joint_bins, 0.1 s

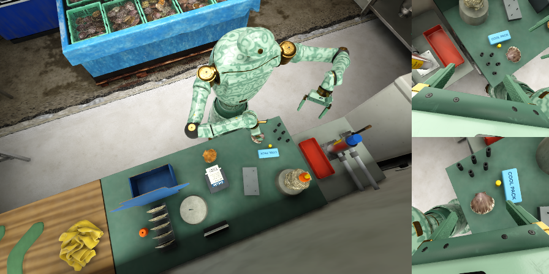R joints 93 37 -81 123 -120 83 -17, 423 -31 144, 7 44 -89, 98 -19 -1, 110. L joints 90 72 -57 129 -115 96 -17, 454 244 241, 35 -35 -87, -71 -71 0, 110. Torso joints 253. Base. Camera 746 -447 1225, -34 9 -94, 33 94 -3

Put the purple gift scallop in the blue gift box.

127 128 130 130 126 131 128 255 122 128 136 129 127 131 127 255 122 128 128 128
